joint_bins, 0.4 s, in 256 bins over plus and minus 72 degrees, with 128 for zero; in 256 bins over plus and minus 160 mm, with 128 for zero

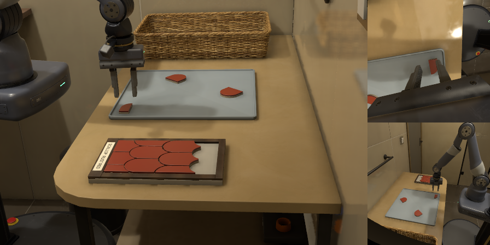R joints -5 33 111 0 36 75, 404 29 871, 0 0 -100, -94 -33 0, 36. Torso joints 510. Base. Camera 971 -1103 1355, -31 85 -42, 95 32 -5

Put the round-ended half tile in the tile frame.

123 132 132 127 119 142 84 128 128 128 128
